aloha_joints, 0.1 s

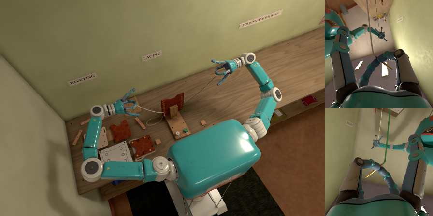R joints 42 66 -3 102 -37 73 73, 407 -245 455, 2 99 -16, -90 9 43, 0, tips 0 -5 111, 79 0 120, 0 7 112, -83 0 119. L joints 87 95 -77 101 5 66 32, 411 255 454, 0 -99 -16, 90 7 -43, 0, tips 0 6 111, 80 0 120, 0 -6 111, -79 0 120. Torso joints 520. Base. Camera -244 330 1379, 51 -17 -84, -40 -92 -5
[1.515, 1.656, -1.343, 1.762, 0.095, 1.147, 0.566, 0.00, 0.000, 0.006, 0.111, 0.080, 0.000, 0.120, 0.000, -0.006, 0.111, -0.079, 0.000, 0.120, 0.739, 1.159, -0.047, 1.776, -0.646, 1.273, 1.268, 0.00, 0.000, -0.005, 0.111, 0.079, 0.000, 0.120, 0.000, 0.007, 0.112, -0.083, 0.000, 0.119, 0.520, 0.000, 0.000, 0.000]

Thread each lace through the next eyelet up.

[1.511, 1.761, -1.288, 1.808, 0.250, 1.181, 0.594, 0.00, 0.000, 0.003, 0.109, 0.080, 0.000, 0.120, 0.000, -0.001, 0.107, -0.080, 0.000, 0.120, 0.685, 1.190, 0.094, 1.827, -0.528, 1.212, 1.347, 0.00, 0.000, -0.001, 0.108, 0.080, 0.000, 0.120, 0.000, 0.000, 0.107, -0.087, 0.000, 0.116, 0.520, 0.000, 0.000, 0.000]
